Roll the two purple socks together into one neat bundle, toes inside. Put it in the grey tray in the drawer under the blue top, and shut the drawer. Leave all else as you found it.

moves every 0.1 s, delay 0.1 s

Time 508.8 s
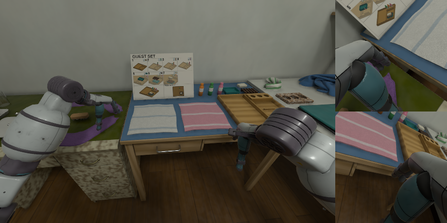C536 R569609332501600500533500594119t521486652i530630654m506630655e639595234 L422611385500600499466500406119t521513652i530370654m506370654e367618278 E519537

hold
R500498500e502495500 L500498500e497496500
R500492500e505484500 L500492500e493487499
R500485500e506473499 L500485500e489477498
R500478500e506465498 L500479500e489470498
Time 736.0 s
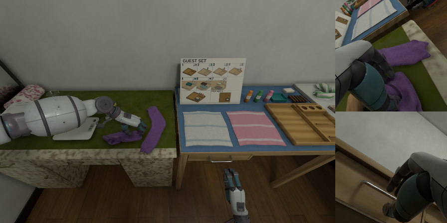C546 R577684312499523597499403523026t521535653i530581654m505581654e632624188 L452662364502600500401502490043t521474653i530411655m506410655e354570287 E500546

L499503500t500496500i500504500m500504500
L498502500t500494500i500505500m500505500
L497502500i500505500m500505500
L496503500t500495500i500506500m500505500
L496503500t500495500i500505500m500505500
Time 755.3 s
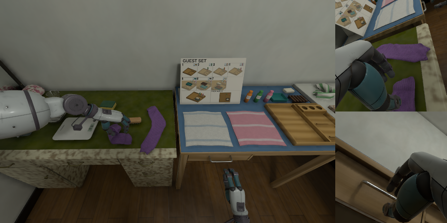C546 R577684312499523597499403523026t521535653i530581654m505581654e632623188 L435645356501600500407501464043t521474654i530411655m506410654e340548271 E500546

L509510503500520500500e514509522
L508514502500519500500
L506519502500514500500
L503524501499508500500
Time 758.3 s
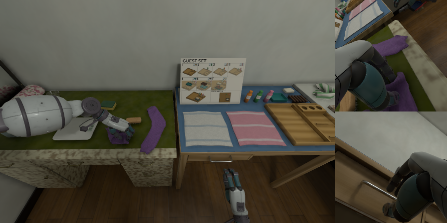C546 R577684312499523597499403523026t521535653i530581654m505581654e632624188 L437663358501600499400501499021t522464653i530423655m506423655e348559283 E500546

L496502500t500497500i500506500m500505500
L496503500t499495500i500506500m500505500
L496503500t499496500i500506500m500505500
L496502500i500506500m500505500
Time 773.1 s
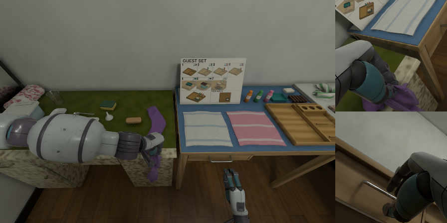C546 R577684312499523597499403523026t521535653i530581654m505581654e632624188 L485656332500600501447501415000t519453653i530437655m505438655e362562298 E500546

L498501523503488499500e506510503
L498501523503487499500e507510504
L499501523503486499500e509510506
L499500523503486499500
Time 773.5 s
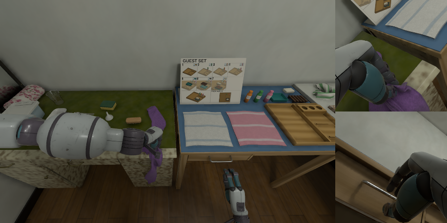C546 R577684312499523597499403523026t521535653i530581654m505581654e632624188 L485657342502600504463504407000t519453653i530437655m505437655e364565299 E500546

L499500523502485500500
L499500522502485500500
L500499522502485500500e515507511
L499500521502485501500
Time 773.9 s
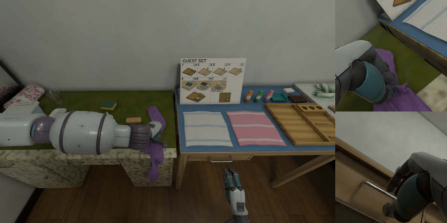C546 R577684312499523597499403523026t521535653i530581654m505581654e632624188 L485657351501600507483507402000t519453653i530437655m505437655e368569302 E500546

L500500522502485501500
L499501520501486500500
L500500513501491500500
hold
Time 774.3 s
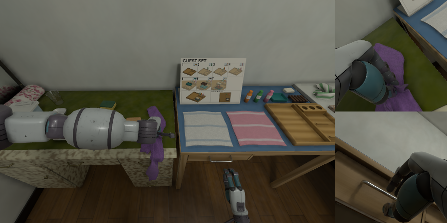C546 R577684312499523597499403523026t521535653i530581654m505581654e632623188 L484657359500600508503508400000t519453653i530437655m505437655e374572306 E500546

hold
hold
hold
hold
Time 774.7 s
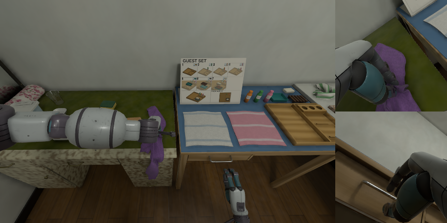C546 R577684312499523597499403523026t521535653i530581654m505581654e632623188 L484656360499600508504509400000t519453653i530437655m505437655e375572306 E500546

hold
hold
hold
hold
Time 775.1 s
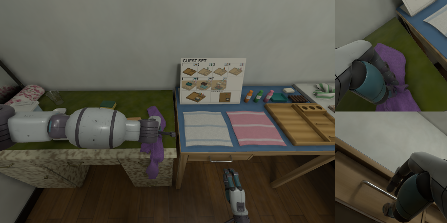C546 R577684312499523597499403523026t521535653i530581654m505581654e632623188 L484657360499600509504509400000t519453653i530437655m505437655e375572306 E500546

hold
hold
hold
hold
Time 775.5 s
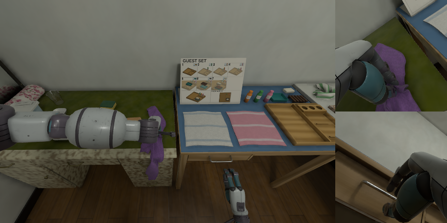C546 R577684312499523597499403523026t521535653i530581654m505581654e632623188 L484657360499600509504509400000t519453653i530437655m505437655e375572306 E500546

hold
hold
hold
hold
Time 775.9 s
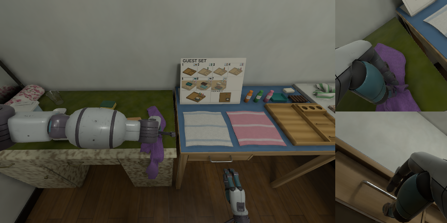C546 R577684312499523597499403523026t521535653i530581654m505581654e632623188 L484657360499600509504509400000t519453653i530437655m505437655e375572306 E500546

hold
L499500509500496500500e505499504
L498500519500492500500e510500507
L499500524500491500500e513501509
L499501523500491500500e513502508
L498500523501491500500e513502508
